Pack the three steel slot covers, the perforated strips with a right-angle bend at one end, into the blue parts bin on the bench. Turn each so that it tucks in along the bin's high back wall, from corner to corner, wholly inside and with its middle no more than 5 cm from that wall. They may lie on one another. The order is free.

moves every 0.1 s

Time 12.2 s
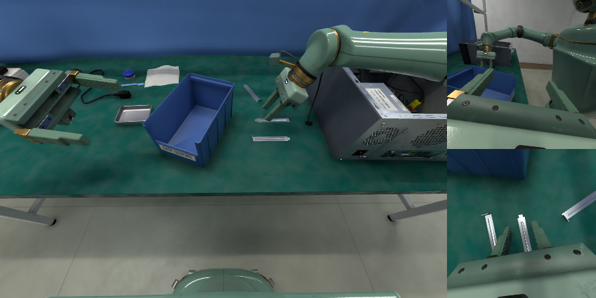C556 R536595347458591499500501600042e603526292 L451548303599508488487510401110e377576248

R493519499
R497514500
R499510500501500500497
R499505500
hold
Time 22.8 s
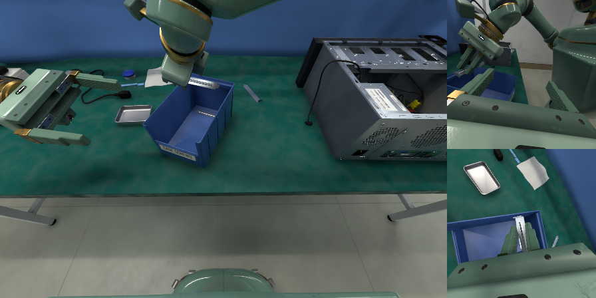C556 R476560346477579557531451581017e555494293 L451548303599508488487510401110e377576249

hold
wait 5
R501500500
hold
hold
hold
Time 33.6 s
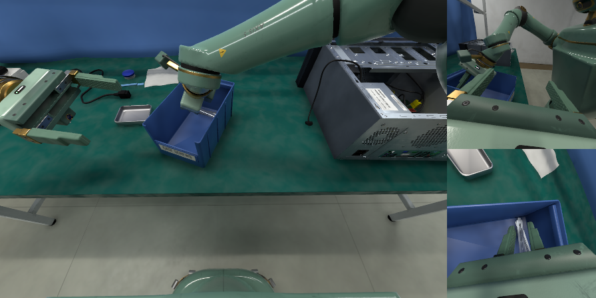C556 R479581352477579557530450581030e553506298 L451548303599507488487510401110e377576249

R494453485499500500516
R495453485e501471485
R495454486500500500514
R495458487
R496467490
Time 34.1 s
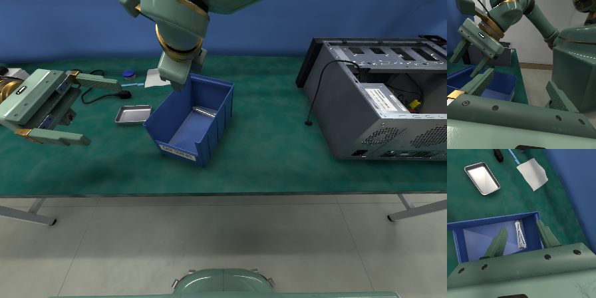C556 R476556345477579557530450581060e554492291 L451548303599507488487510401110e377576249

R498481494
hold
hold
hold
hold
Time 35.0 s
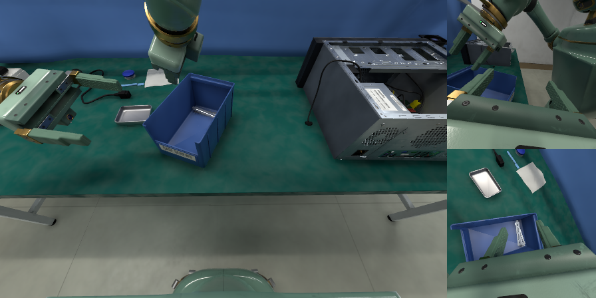C556 R475552343477579557530450581060e554489289 L451548303599508488487510401110e377576249

done
